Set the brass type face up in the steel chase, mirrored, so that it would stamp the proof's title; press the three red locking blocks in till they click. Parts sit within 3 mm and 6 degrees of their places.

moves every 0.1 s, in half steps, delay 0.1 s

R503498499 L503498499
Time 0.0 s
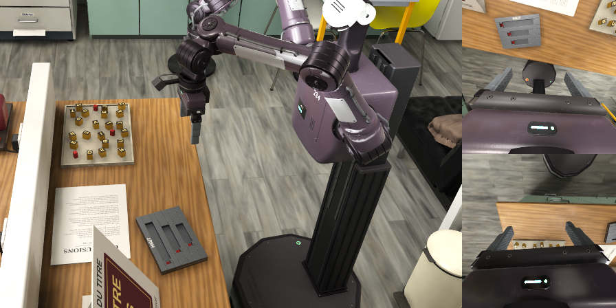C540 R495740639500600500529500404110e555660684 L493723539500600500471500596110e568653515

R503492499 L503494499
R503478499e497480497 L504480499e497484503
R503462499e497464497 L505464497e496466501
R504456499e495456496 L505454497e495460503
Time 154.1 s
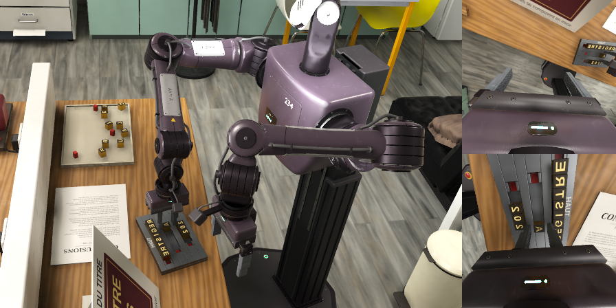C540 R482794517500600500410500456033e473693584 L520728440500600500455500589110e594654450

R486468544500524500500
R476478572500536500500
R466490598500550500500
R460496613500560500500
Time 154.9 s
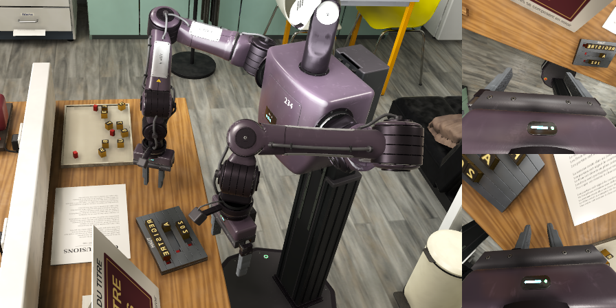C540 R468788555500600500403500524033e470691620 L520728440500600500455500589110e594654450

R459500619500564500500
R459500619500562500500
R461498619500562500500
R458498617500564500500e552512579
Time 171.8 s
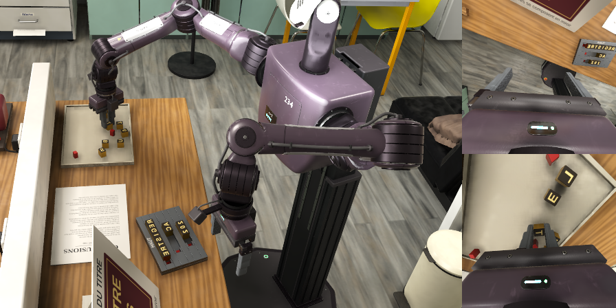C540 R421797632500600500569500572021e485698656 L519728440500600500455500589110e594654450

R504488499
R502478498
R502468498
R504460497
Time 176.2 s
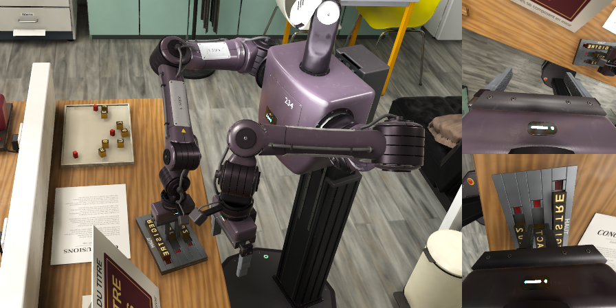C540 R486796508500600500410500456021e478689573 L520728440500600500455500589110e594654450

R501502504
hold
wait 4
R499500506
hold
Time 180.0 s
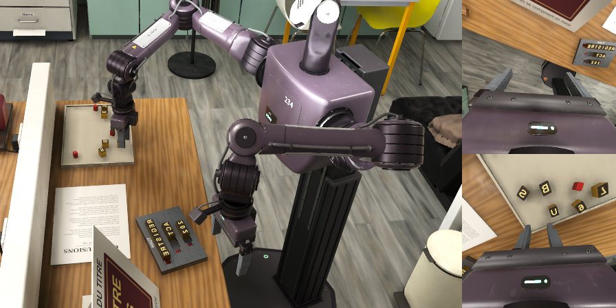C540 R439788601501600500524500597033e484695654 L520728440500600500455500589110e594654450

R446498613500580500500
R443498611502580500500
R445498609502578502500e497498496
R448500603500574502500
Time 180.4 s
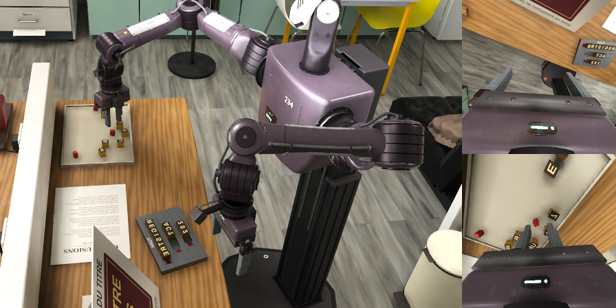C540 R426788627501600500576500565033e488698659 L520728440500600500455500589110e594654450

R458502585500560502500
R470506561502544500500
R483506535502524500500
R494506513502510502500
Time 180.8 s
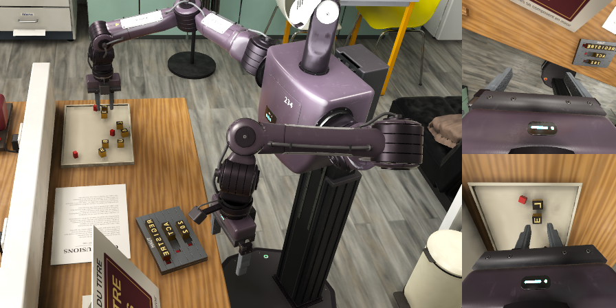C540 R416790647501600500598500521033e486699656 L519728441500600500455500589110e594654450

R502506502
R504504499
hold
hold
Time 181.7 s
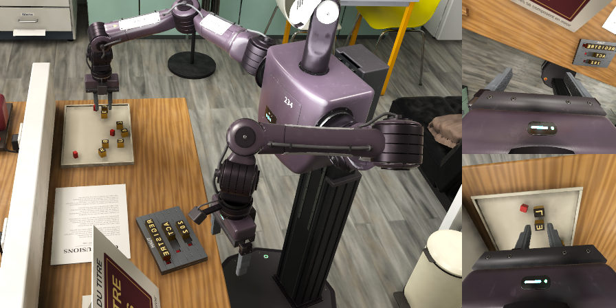C540 R415791647500600500598500519033e486699656 L519728440500600500455500589110e594654450

hold
hold
R502506500
R504516499500498500500
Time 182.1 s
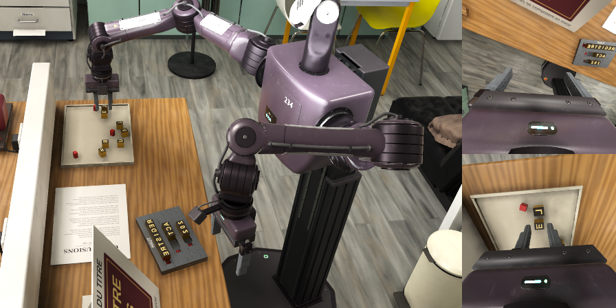C540 R415792647500600500598500519033e486699656 L519728440500600500455500589110e594654450

R504520499
R504518499
R504514499
R504508499
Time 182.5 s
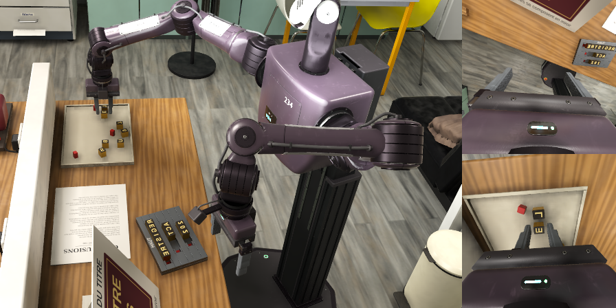C540 R416796647500600500598500520033e485701656 L519728440500600500455500589110e594654450

R502504500
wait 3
R504496499500500500467
hold
hold
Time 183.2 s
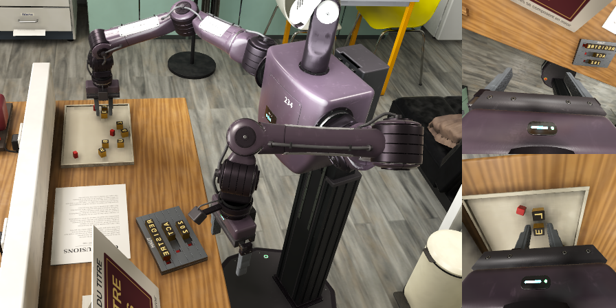C540 R416797647500600500598500520033e485701655 L519728440500600500455500589110e594654450

hold
hold
hold
hold
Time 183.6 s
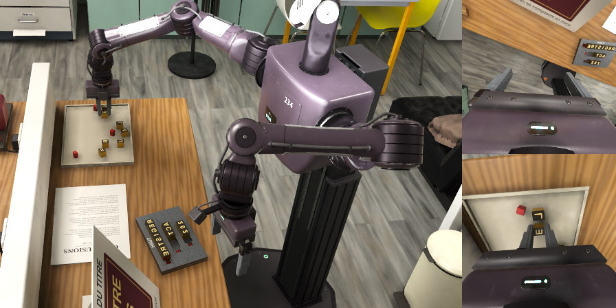C540 R416797647500600500598500520021e485701655 L519728440500600500455500589110e594654450

hold
R502494500
R502486500
R502472498
R504462497
R507460493500496500500
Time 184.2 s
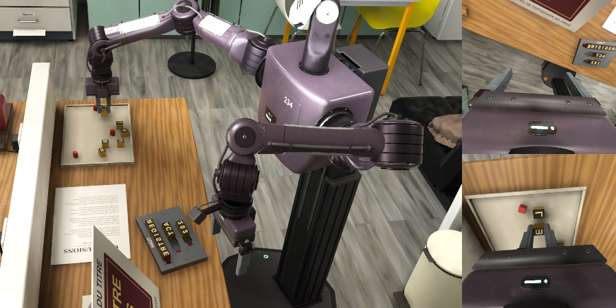C540 R416793647500600500598500520021e485700656 L519728440500600500455500589110e594654450

R513464480500488500500
R524474458500472500500
R537486432500454500500
R549494408500438500500e505490503
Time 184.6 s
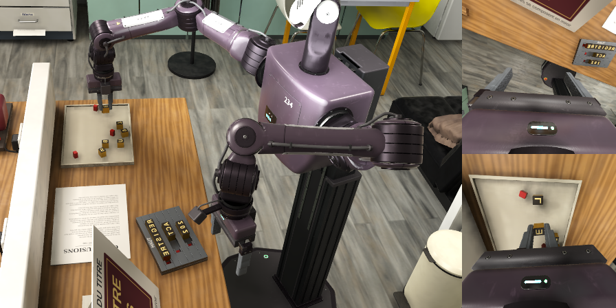C540 R420787638500600500592500540021e488698659 L519728440500600500455500589110e594654450

R557496393500428500500e497490496
R560498386500422500500e493490491
R562498384498422498500e483492480
R560498384498422498500e475486469
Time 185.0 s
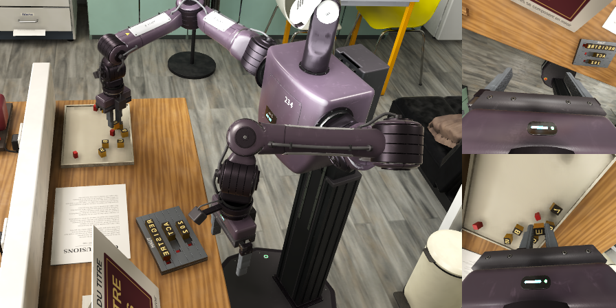C540 R433787614500600500555500584021e488696658 L520728440500600500455500589110e594654450

R562498384500422500500
R562498384500422500500
R560498384500422498500
R560498386498422498500
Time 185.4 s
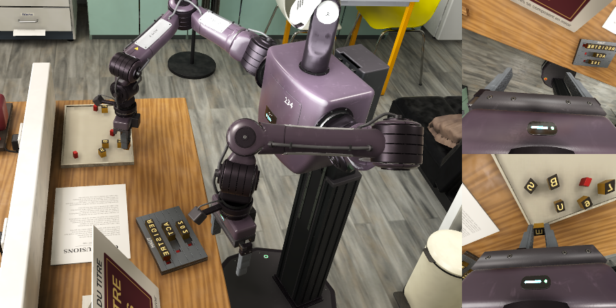C540 R444787591500600501505499600021e482694651 L519728440500600500455500589110e594654450

R560496386498422500500e462478423
R561498388500422500500
R560498386500422500500
R560498384498422498500
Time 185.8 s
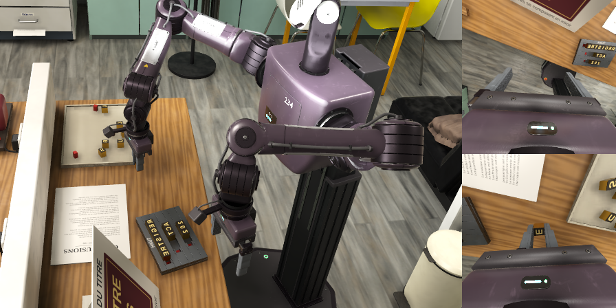C540 R459787563500600501440499580021e472689629 L520728440500600500455500589110e594654450

R558498386498424500500
R561498388500424500500e489488384
R560498386500422500500e501482379
R558498386498422500500
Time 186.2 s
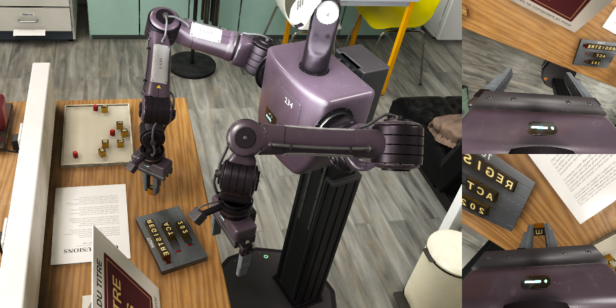C540 R472787537500600501405500533021e470686604 L520728440500600500455500589110e594654450

R558498386498422500500
R557498393498424500500
R554498399500430500500
R544502417500442498500
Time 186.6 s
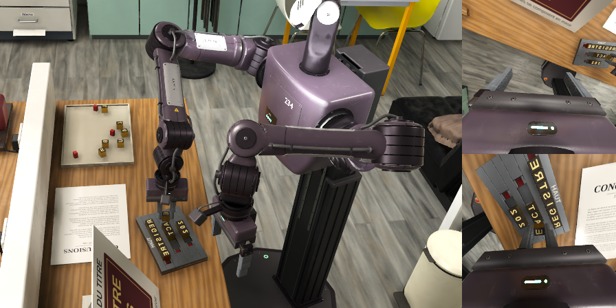C540 R484787512500600501403500476021e476685579 L520728440500600500455500589110e594654450

R532504443498458498500
R518506469498476500500
R507508491
R502508500498498500500
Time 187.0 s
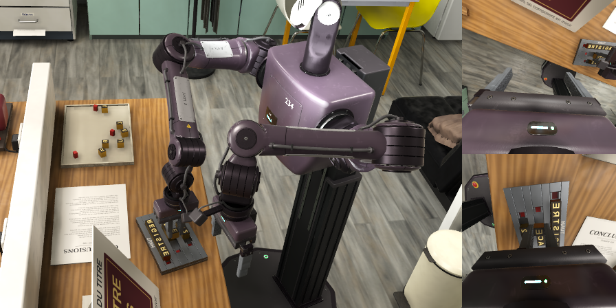C540 R489789503500600500410500456021e481686570 L520728440500600500455500589110e594654450

R500504502
R501502504
hold
hold
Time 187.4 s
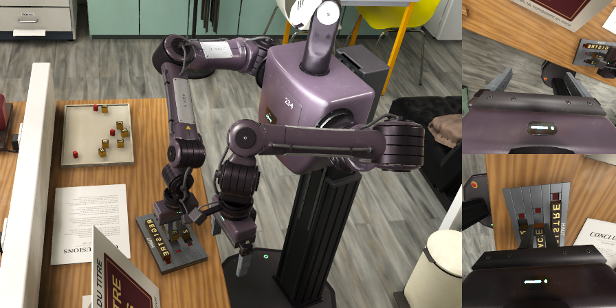C540 R489790503500600500410500455021e480686570 L520728440500600500455500589110e594654450

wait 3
R501498504
R499498506
hold
hold
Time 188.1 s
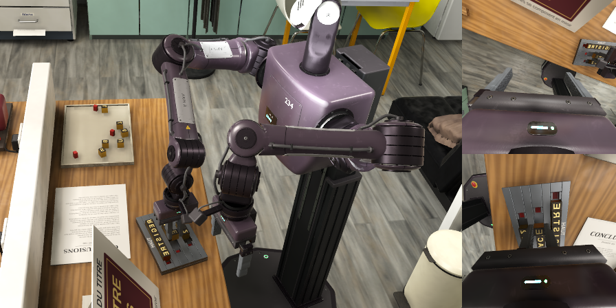C540 R488790504500600500410500456021e480686571 L520728440500600500455500589110e594654450

hold
R501504504
R501510506
R501516506
R501516504
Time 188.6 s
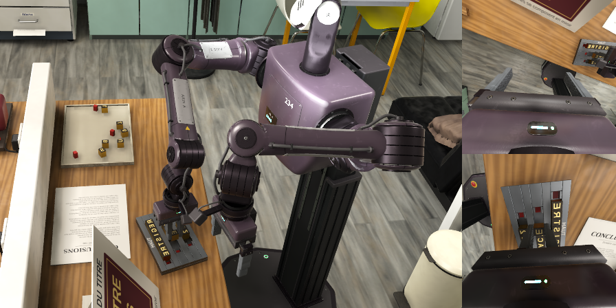C540 R488792504500600500410500456021e480688570 L520728440500600500455500589110e594654450

R499516504
R499516504
R501514506
R501510506
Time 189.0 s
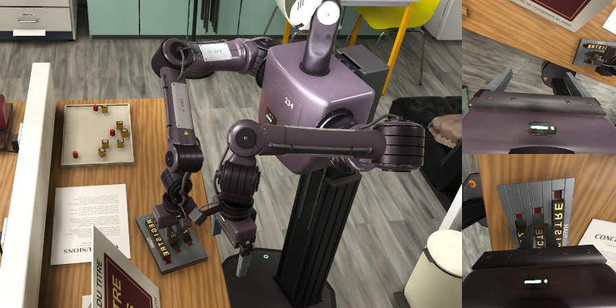C540 R488796505500600500410500456021e480690570 L520728440500600500455500589110e594654450

R499506504
hold
R501500504
hold
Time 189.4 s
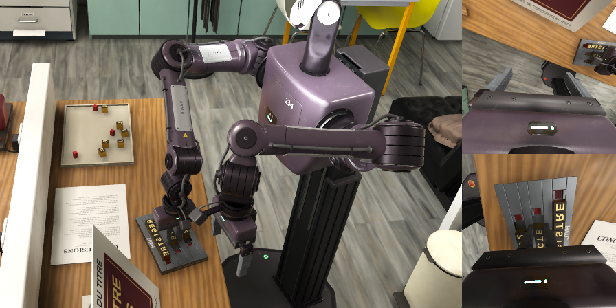C540 R488797505500600500410500456021e479690570 L520728440500600500455500589110e594654450

hold
R501500504500500500512
hold
hold
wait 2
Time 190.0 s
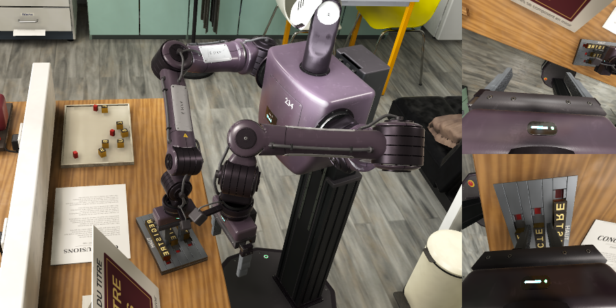C540 R488797505500600500410500456033e479690570 L520728440500600500455500589110e594654450

hold
R502494502
R500486502
R499476504
R499468506500502500500
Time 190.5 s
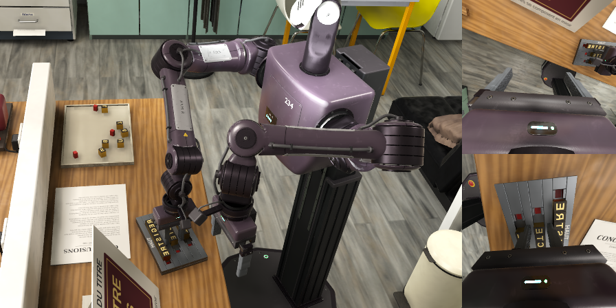C540 R488796505500600500410500456033e479690570 L520728440500600500455500589110e594654450

R491466520500508500500
R475470538500516500500
R456478561500526500500e478482556
R441488583500534500500
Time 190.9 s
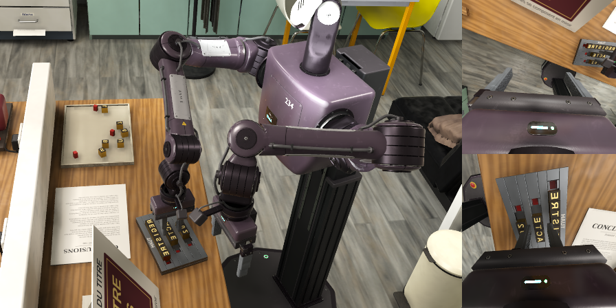C540 R485789509500600500408500461033e477686576 L520728440500600500455500589110e594654450

R433496597500540500500
R430500601500544500500
R428500601500546500500
R428498601502544500500
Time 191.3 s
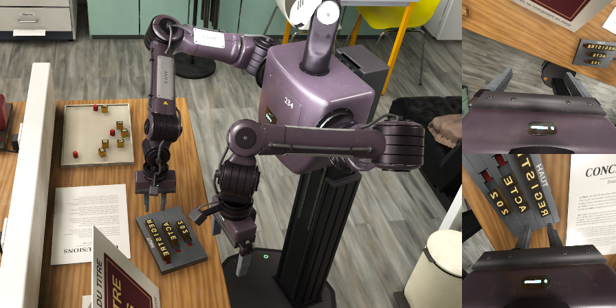C540 R468788531500600499400500495033e471685601 L520728440500600500455500589110e594654450

R428498601502544500500
R428498601500544500500e503500578
R428500601500544500500e507504576
R428500601500544500500e508512570
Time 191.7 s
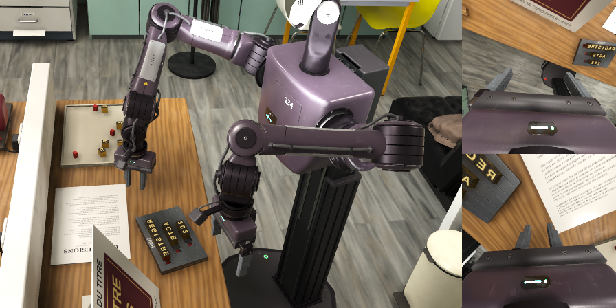C540 R452788553500600500404500529033e471685620 L520728440500600500455500589110e594654450

R428500601500546500500e511514565
R428498601500544502500e510526557
R430498599502544502500
R433500597500542500500
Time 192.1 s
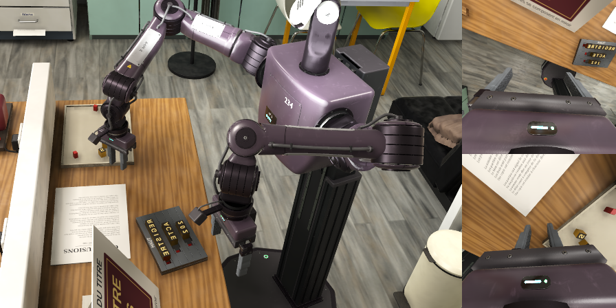C540 R436788576500600500420500559033e474690634 L520728440500600500455500589110e594654450

R441504583500536500500
R455506565500530500500
R472508541500520502500
R487508520502508502500
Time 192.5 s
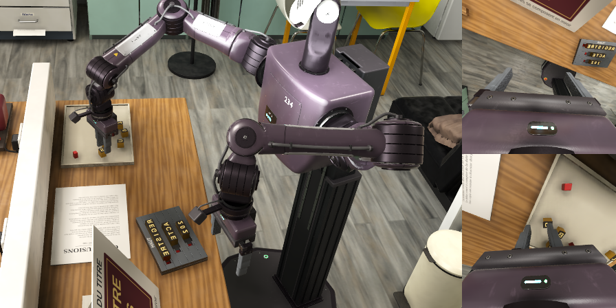C540 R424789591501600499436501577033e475692638 L519728440500600500455500589110e594654450

R497506507
R502504500500500500500
R502502500
hold
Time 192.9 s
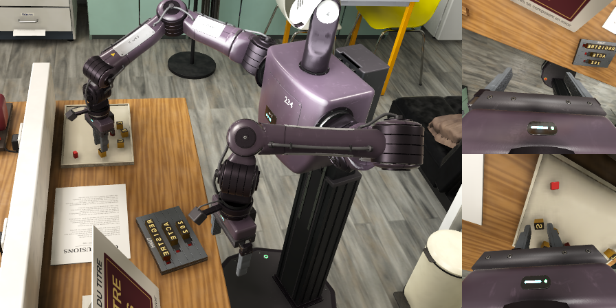C540 R422791594501600500439500579033e475693638 L520728440500600500455500589110e594654450

hold
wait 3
R504498497
hold
hold
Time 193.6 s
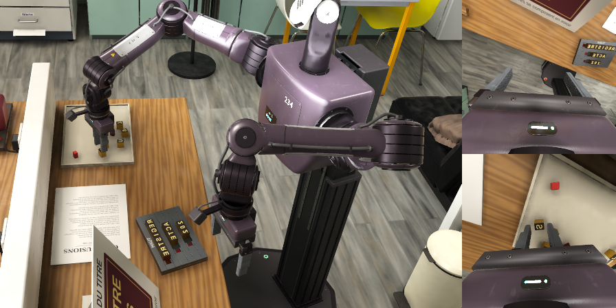C540 R422791594500600500439500579033e475693638 L520728440500600500455500589110e594654450

hold
R502506500
R500516500
R500520502
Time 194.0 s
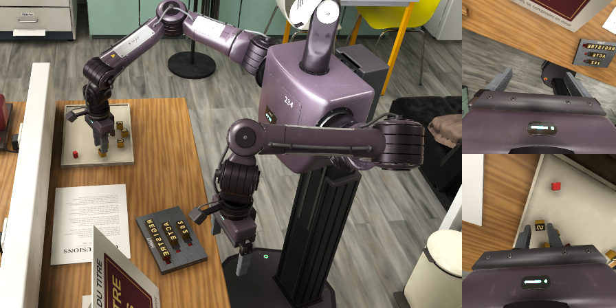C540 R422793593500600500439500579033e475694638 L520728440500600500455500589110e594654450

R502520502
R502514500
R502510500e498514498
R502504502e497512496
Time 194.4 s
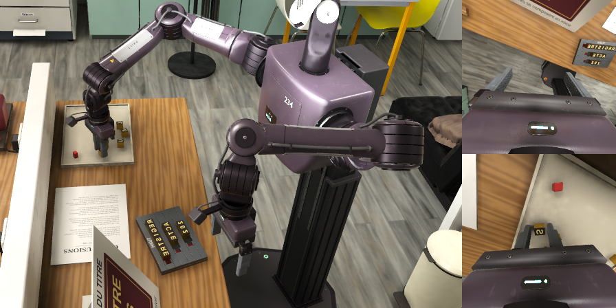C540 R422797593500600500439500579033e474696637 L520728440500600500455500589110e594654450

Re497508494
R502498500
hold
R502498500500500500467
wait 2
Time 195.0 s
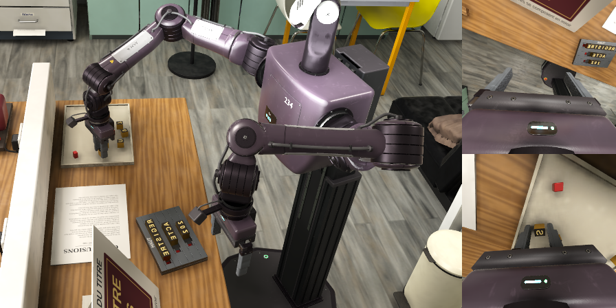C540 R422797593500600500439500579033e474697637 L520728440500600500455500589110e594654450

hold
hold
hold
hold
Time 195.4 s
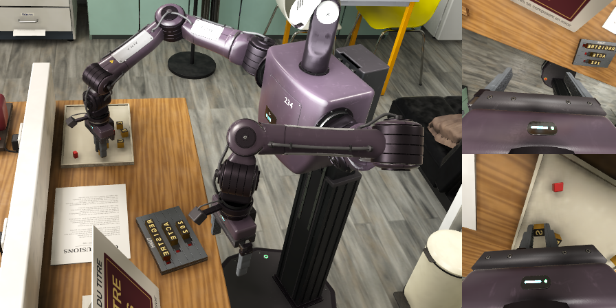C540 R422797593501600500439500579021e474697637 L520728440500600500455500589110e594654450

R504490501
R504480501
R502468500
R504462497
R510462488500496500500
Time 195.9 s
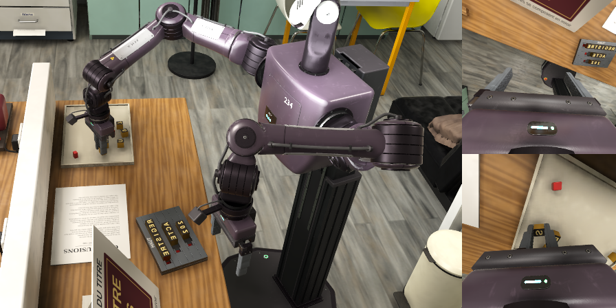C540 R422793594500600500439500579021e475695638 L519728440500600500455500589110e594654450

R521468477500490500500
R536480452500480500500
R554492427500470500500
R568498411500462500500
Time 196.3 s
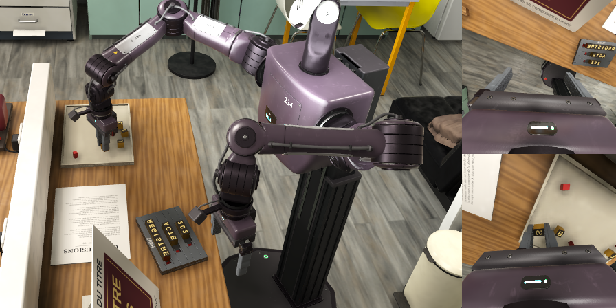C540 R428787586500600500431500572021e475693637 L520728440500600500455500589110e594654450

R574498400500458500500e482490448
R576498398500456500500e481488438
R576498398500456500500e482492432
R578498400500458500500e485494425
